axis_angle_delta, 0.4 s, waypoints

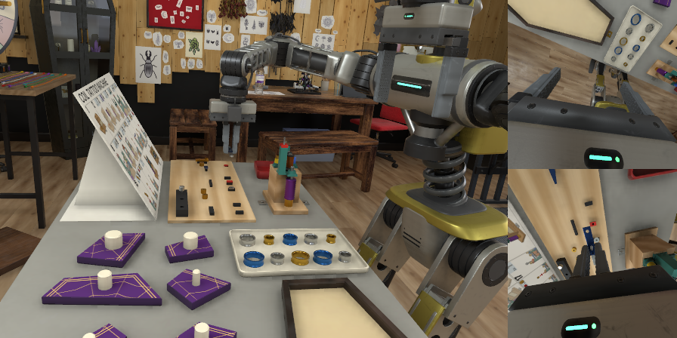R 416 -257 115, 0 0 -100, -98 17 0, 11. L 328 251 319, 0 0 -100, 0 -100 0, 110. Base. Camera 728 706 383, -35 -89 -30, -94 35 7

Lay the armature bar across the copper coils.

right position: -9.4 9.2 8.6; rotation: -0.07 0.02 -1.00 0.5; gripper: 0.0
left position: 0.0 0.0 0.0
base: 0.0 0.0 0.0
